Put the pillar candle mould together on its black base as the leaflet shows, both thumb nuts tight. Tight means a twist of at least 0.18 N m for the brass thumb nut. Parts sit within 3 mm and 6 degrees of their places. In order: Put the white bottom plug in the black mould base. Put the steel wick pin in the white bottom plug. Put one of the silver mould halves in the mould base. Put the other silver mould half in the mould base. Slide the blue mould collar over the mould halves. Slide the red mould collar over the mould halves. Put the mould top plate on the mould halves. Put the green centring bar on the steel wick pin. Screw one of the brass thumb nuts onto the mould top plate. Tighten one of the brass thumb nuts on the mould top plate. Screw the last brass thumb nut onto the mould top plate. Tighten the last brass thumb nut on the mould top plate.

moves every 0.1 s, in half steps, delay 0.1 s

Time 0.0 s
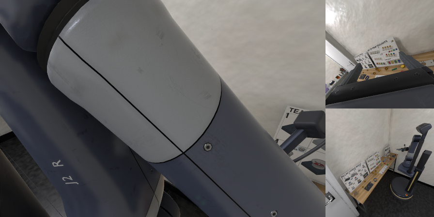C530 R531543322505507600594533493110e474477281

hold
B500503501
B501510504
B503521507
B504531510
B505541514
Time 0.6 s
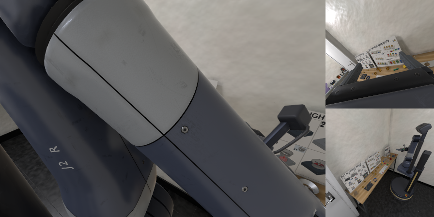C530 R527543327503507600594533495110e471477284

R499500502 B505549517
B506555519
B506562521
B507565523
B507567524
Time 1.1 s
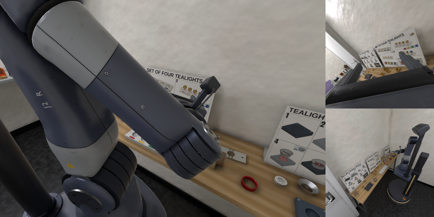C530 R504543354496507600595533501110e453477305

B507567523
B507566523
B507564522
B506558520
B505553518
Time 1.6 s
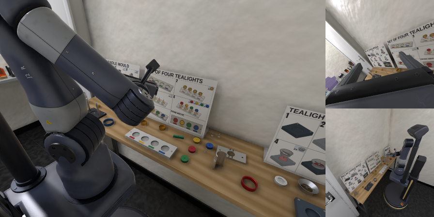C530 R474543384488507599594532509110e427477331

B505545516
B504537513
B503527510
B502516506
hold
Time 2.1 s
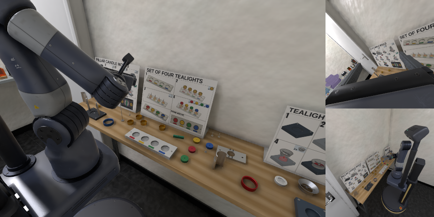C530 R455543399483507598594532514110e410477346

hold
hold
hold
hold
hold
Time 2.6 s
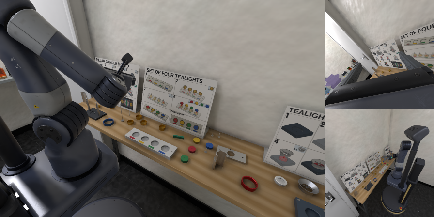C530 R455543400483507598593533514110e408477347

R502500500
R510504495498492500500
R520508491496484502496
R537518482490474501500
R549528475480468495497
R564538469463464484500
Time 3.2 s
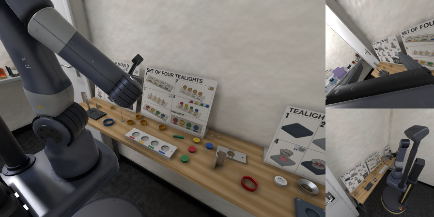C530 R461546397469513594591534526103e420476346

R574546464448462471497
R582550462442464459500
R588552457439466449496
R588548455443464441500
R590546457451460437497
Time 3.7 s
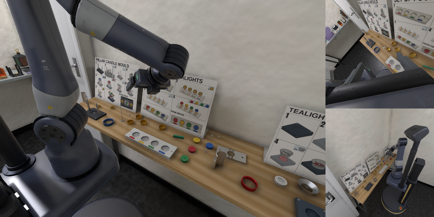C530 R482558387457567561589520542096e435477346

R590542459461454440500
R590538459469446448496
R586538459474438459500
R584538461476430467497
R584536461479424473500
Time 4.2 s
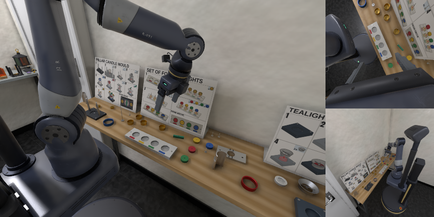C530 R506569376478596517563500578086e443478349

R582534462479422477497
R584536463479420479500
R584536465479418479497
R582534466481416477500
R582534468483416477496
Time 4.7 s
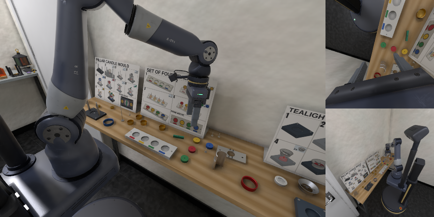C530 R530579366498599487495513599080e457483354

R581534472483420479500
R583534472485420479500
R579534474485422481500
R577534474485424483494
R575534476483426487500
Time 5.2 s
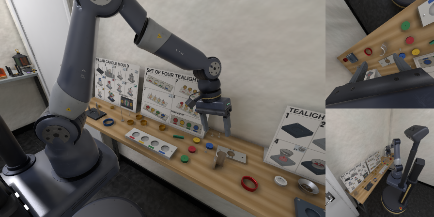C530 R553587359530594482434534567072e465486355

R573534476481430491500
R571536474476436495500
R571536470466444502495
R568536466451452513500
R566534464439460519497
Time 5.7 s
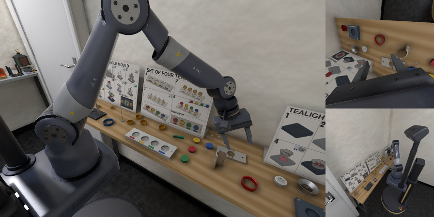C530 R573597351543588481411545509065e478494353

R564532467439464521500
R566532466443462523497
R567534470457456522500
R567536472473448521497
R569538474485440519500
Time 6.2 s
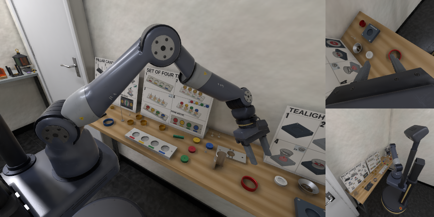C530 R592606343539580455412519457056e496513358

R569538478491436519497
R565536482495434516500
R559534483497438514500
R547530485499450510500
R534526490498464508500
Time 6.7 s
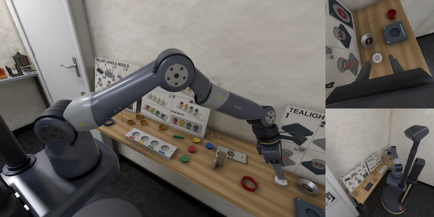C530 R610615338548584473448502414053e506528351

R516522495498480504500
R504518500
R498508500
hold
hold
